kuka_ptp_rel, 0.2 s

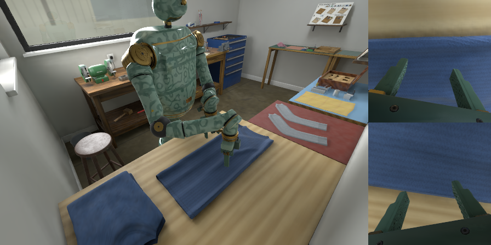R joints 37 22 -42 86 73 -118 69, 485 -186 94, 9 -3 -100, -12 99 -4, 67. L joints 27 -4 -60 93 64 -135 82, 333 -54 93, 10 2 -100, 51 86 7, 67. Torso joints 434. Base. Camera 648 -749 692, -49 67 -56, 83 56 -5

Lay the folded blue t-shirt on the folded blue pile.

R: PTP_REL {A1 1.51, A2 -2.88, A3 0.78, A4 -4.77, A5 0.01, A6 -0.11, A7 5.71}
L: PTP_REL {A1 0.34, A2 -3.12, A3 1.14, A4 -4.54, A5 -1.08, A6 1.88, A7 2.86}
L: GRIP(70.0)
